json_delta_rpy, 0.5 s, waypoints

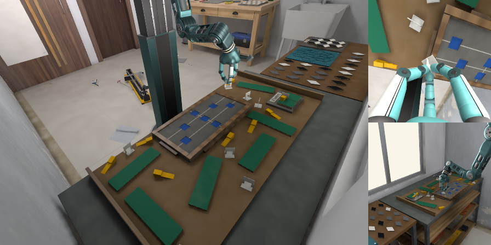R 476 -13 114, 4 -2 -100, -18 -98 2, 1, tips 0 -8 152, 9 5 153, -6 4 153. Base. Camera 979 -728 563, -60 48 -64, 67 74 -7

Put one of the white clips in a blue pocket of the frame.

{"arm": {"position": {"x": -8.9, "y": -152.1, "z": -0.4}, "rotation": {"roll": -0.1, "pitch": -3.9, "yaw": -27.9}, "thumb": {"thumb_x": 0.0, "thumb_y": 5.0, "thumb_z": -2.0}, "index": {"index_x": -10.0, "index_y": -6.0, "index_z": -5.0}, "middle": {"middle_x": 9.1, "middle_y": -5.1, "middle_z": -5.1}}}
